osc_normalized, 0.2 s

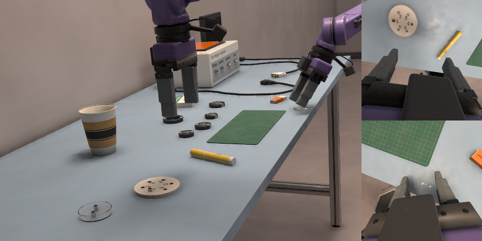R 421 -182 34, 46 26 -85, 50 -87 0, 52. L 538 332 155, 0 0 -100, 0 -100 0, 94. Camera 122 1191 380, 42 -87 -26, -91 -41 -10

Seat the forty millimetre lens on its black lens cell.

[-0.006, 0.001, -0.034, 0.000, 0.000, 0.000, -0.10, 0.000, 0.000, 0.000, 0.000, 0.000, 0.000, -1.00]
